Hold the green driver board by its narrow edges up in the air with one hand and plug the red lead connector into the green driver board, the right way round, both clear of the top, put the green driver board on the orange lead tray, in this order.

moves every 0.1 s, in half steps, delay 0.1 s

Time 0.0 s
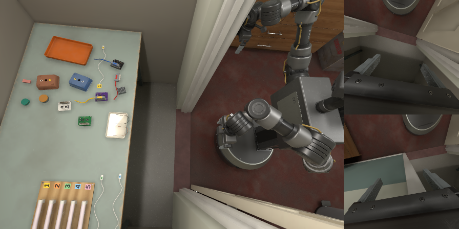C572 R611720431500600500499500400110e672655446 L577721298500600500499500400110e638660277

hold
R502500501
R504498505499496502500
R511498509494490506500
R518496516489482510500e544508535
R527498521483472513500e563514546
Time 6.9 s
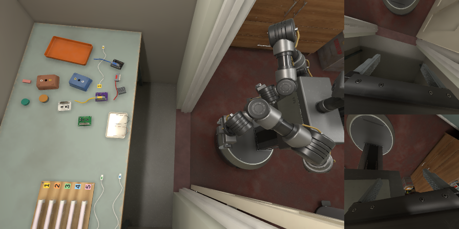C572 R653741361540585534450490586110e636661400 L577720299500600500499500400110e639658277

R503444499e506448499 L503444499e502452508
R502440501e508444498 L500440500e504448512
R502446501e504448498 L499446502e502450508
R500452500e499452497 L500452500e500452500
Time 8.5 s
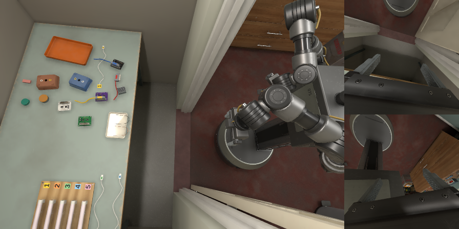C572 R653715361540585533450490586110e636635401 L577694299500600500499500400110e639633277

B505500503
B516500510
B530501520
L490504496 B543501530
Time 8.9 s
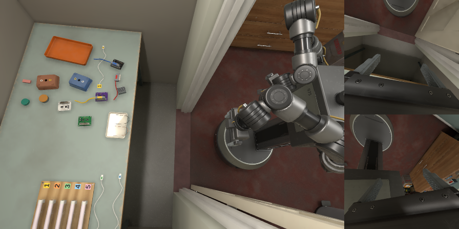C572 R651715360539586534449490585110e633635400 L576693297500600500500500400110e637633276

B553502536
B561502540
B564502543
B563502542
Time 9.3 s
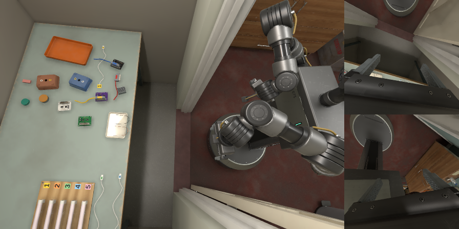C572 R623715351536585538439490579110e598635387 L555693280500600500511500401110e617632264

R501498498500498500500 B559502540
B551502534
R504498500 B541501527
B527501518
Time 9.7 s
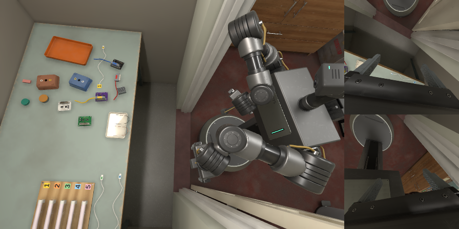C572 R598715339531585542430490571110e571635373 L538694261501600500522500403110e603632253

L506496506 B513500508
B506500500
B508500494
B514500490
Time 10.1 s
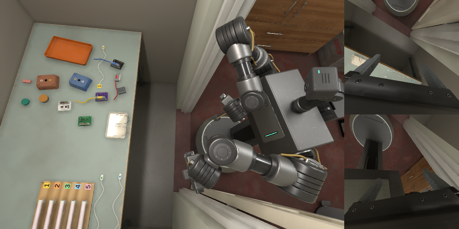C572 R593715337530585543429490570110e566635371 L535693257500600500524500403110e599633252

B521500486
R490502496501502498500 B528500482
R496502500 B535500477
R501500503 B542499473
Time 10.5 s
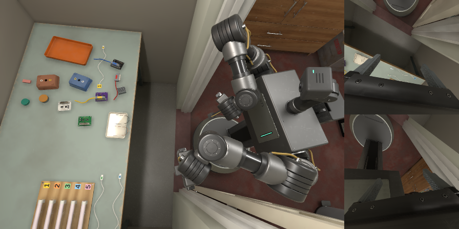C572 R584715337532585541432490573110e558635373 L523693260500600500520500402110e585633252

B546499469
B552499467
L496502502 B557498464
B562498461
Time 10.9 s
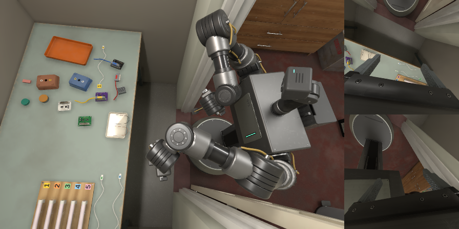C572 R566715341536585538439490579110e542635379 L498693269500600500512500401110e558633256

B566498459
B569498457
B572497453
B575497452
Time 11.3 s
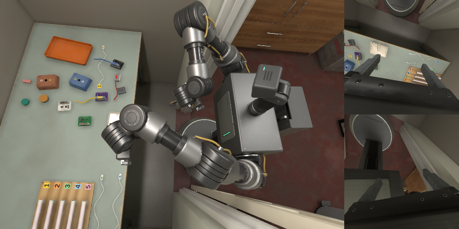C572 R542715347540585534449490586110e522635388 L466693285500600500499500400110e522633265

B575497453
B577497452
B576496452
B578496451
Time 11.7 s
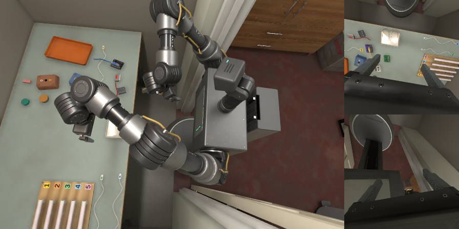C572 R515715358544585528462490592110e501635402 L431694307500600500486500401110e484633280

B576496453
B576497455
B573497456
B571497456
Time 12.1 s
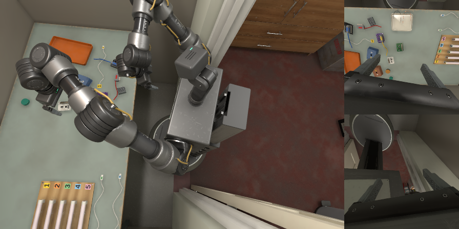C572 R493715371548585522473490596110e487635414 L403694331501600500474500404110e458633294

B566497458
B564497461
B559498464
B555498467
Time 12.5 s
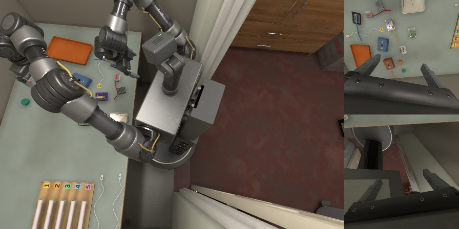C572 R470715389550585515486490599110e468635434 L375694361501600500461500408110e421633319

B549498470
B544498473
B538499477
B531499482
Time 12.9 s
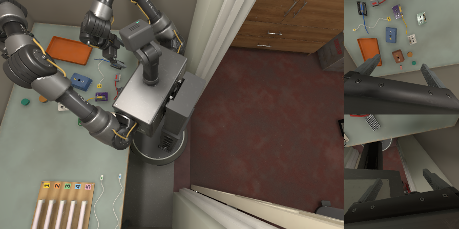C572 R456715402551585511495490599110e459635445 L360694382501600500453500412110e403633335

L501498494 B525499485
R502498497 B518499489
B511499493
B505499497
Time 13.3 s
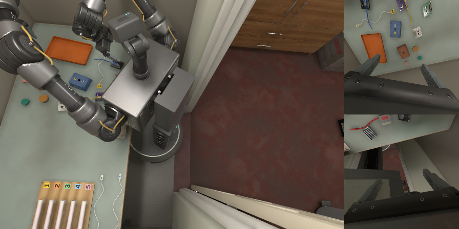C572 R451715408552585509499490600110e456635450 L353694391501600500450500414110e397633342

hold
hold
hold
hold
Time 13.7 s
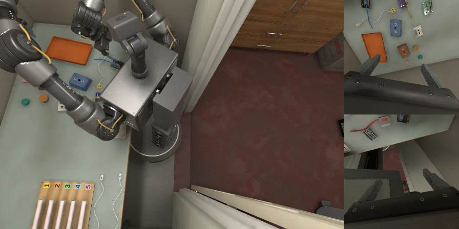C572 R450715408552585509499490599110e455635451 L353693392500600500449500414110e395633343

hold
R497506501 L504508493498502499500 B500500500
R496514500500500500490e497502498 L511520483497506498496
R491530499e487512502 L518542467493514496500
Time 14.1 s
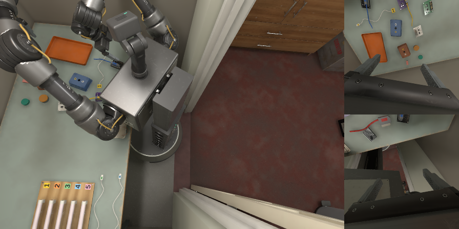C572 R450716409552585509499490599110e455636451 L353694392501600499448500414110e394632341

R485544498497500501480e477524507 L525560452490520494492e466498441
R480558497497502501500 L533578438488526493500e457502433
R478564498497502501489 L538588432486530492496e454510434
R478568501496502502500 L541596426485532491500e451520442
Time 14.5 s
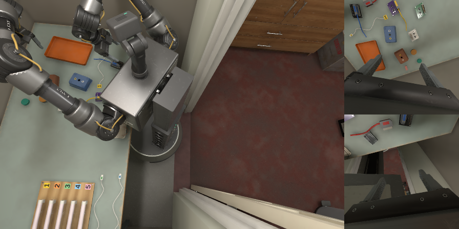C572 R447723408552585508500491600090e451639452 L357704384503600493439497421102e389632332

R477568500496502502491 L542596425485532491496e456524454
R477570500496502502500 L544596426484532488500e459528463
R477570500497502501495 L544594426483532489500e461530471
R477570500496500502500 L541594426483532489500e462532481
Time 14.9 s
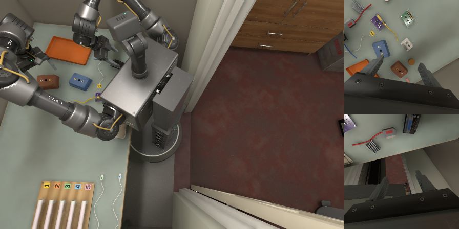C572 R443737408551586505501493600067e441651453 L366725368507598481422494438094e379638322

R477568500496502502500 L540594424485532491500e463534487
R477570500496502502500 L540596424485532491500e464540494
R478570498 L542596425485530491500
R477570500496500502500 L541596426483530489500e452566505
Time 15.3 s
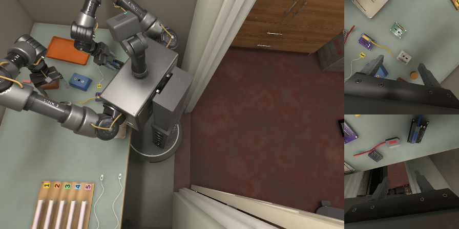C572 R439749408551586503502496600067e437658453 L373740356508595471412493454094e373643320

R477570500496502502500 L539596425483532489500e450574512
R477568500496502502500 L539594425485532491500e458574519
R479570499497502501500 L539592425485532491500e466570528
R481562500497500501500 L538584432486528492500e473568533
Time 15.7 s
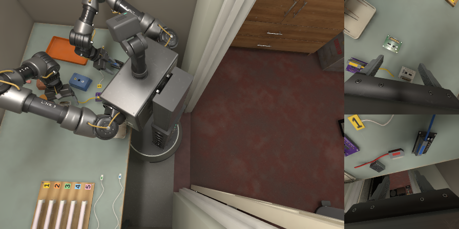C572 R434764408551586500503498600067e430671452 L382761340506591458403496476094e363659323

R481554500496500502500 L531574442486526492500e478564536
R486540500 L522554457491518495500e486548527
R493526500 L514534473493512496500
R496512500 L508516486
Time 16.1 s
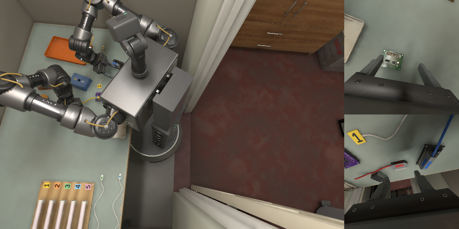C572 R431773408550586498503500600067e428677452 L387773330504587451400499491094e361668328

hold
hold
hold
R508504498500502500500 L506504499
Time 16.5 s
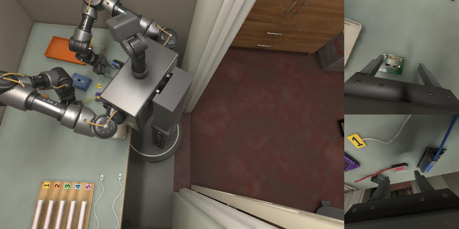C572 R430774408550587498503500600067e427678451 L388775328503586450400500493094e360670329

R515508498 L512508496
R529518495 L523518493
R535524493498502499500 L530526493
R535534493 L529534492
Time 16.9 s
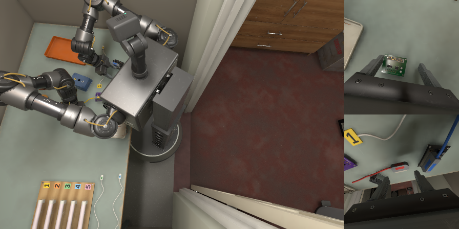C572 R434777407550587498504500600067e427679453 L390778328503586450400500493094e360672330

R525536497500502500500 L520536494
R513538498 L509536496
R503534499 L504532498
R496526500 L500524500
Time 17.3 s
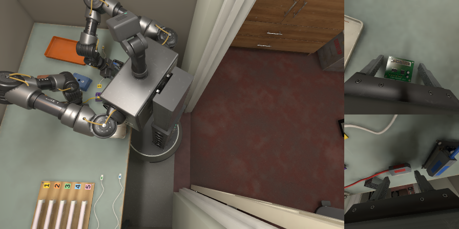C572 R438784407550587497505500600067e426685454 L394784326503586450400500493094e358679334

R496516500 L500514500
L502508501
hold
hold
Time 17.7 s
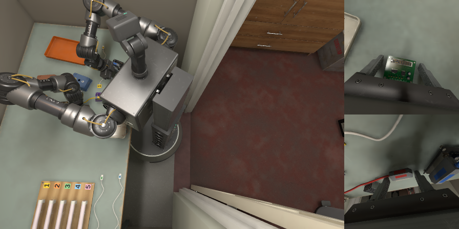C572 R437786406550587497505500600067e425688454 L394787327504586450400500493094e358683335

R500500500500500500460 L500498500500502500460
R500500500500500500460 L500498500500502500460
R500500500500500500460 L500500500500500500460
R502500501500500500460 L500500500500500500460
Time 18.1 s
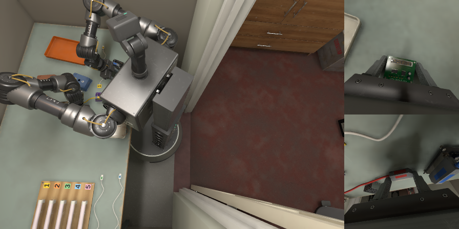C572 R437786407550587497505500600055e425688454 L394787327503586450400500494075e358683335

R500500500500500500490 L500500500500500500490
R500500500500500500490 L500500500500500500490
R500500500500500500490 L500500500500500500490
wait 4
R500490500 L500490500
R500478500 L500478500
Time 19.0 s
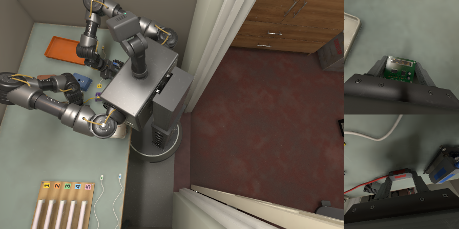C572 R437786407550587497505500600054e426688454 L394787327503586450400500494074e358683335

R500454500 L500454500
R501434498 L500434500
R498416499499500502500e522430506 L495416504501504498500e521412473
R494412501496496502500e526424507 L489408510500510496500
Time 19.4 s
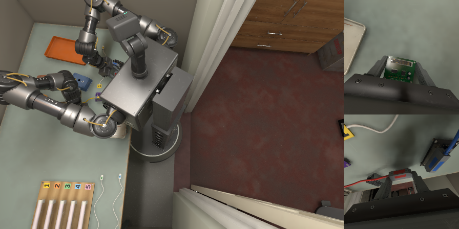C572 R437777406550587497505500600054e427683455 L394778327503587450400500494074e359676333

R481422500491490506500 L473414528498526492500
R469438500488484511500 L454426547498542487500
R452454501483478520500 L431438570497562482500
R444468503478474524500 L417448585498574477500
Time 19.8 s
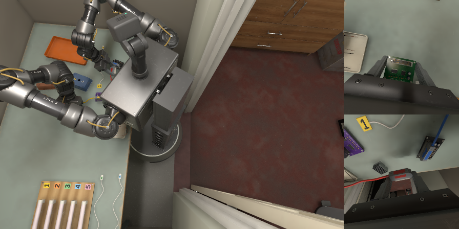C572 R432762406543590495496507600054e433668456 L386761335498587450402509519074e366657330

R439474500477470526500 L409454594496582476500e542464547
R437476499476468527500 L408456596497584475500e543466548
R437476499476468527500 L405454596497586475500e544470546
R438476497476470527500 L406456595499586476500e540476541
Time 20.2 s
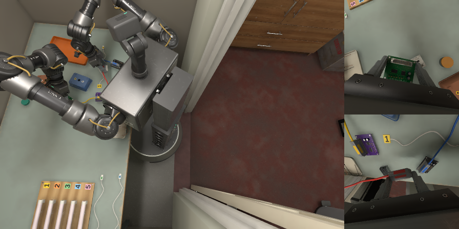C572 R422758406531595489476519595054e436664458 L371753350488587452423523560074e372652336

R438476497476470527500 L407456597499586476500e539480540
R437474496474470526500 L408458599499586476500e535484538
R438474497474470526500 L417462592501586479500e529488530
R438474497476468527500 L428468585506586483500e516490512
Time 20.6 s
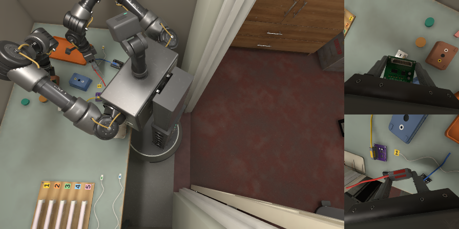C572 R410753406517596478454527584054e440662462 L354745368479589460471533590074e379648344

R438474497476468527500 L454480570514586490500e489492472
R438472497476470527500 L481494557520586494500e459502433
R439472495476470527500 L508508540529584499500e439508397
R440472494476470527500 L524514529535582500500e433520381
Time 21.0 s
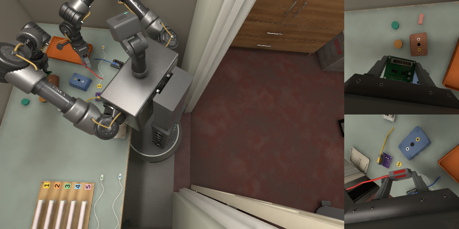C572 R397748405505593464431529566054e443663467 L347742382468594488532523592074e376648336

R440472494476470527500 L535514527538580503500
R439472495474470526500 L541514525539582501500
R441472496474468526500 L545514526539582501500
R441472496474470526500 L545514526539582501500
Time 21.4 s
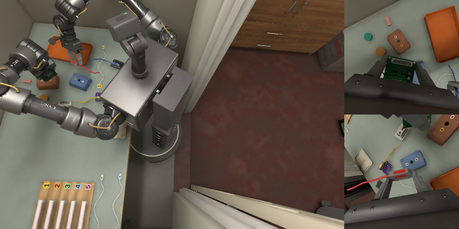C572 R385742404498586450414525545054e443666470 L354745387471592528576504565074e365653313

R441472496476470527500 L546514524539582501500
R441470496476470527500 L547512522539580501500e459588388
R446472492477470526500 L548510518538576500500e469588401
R452478487478474524500 L544508516535570500500e477582423
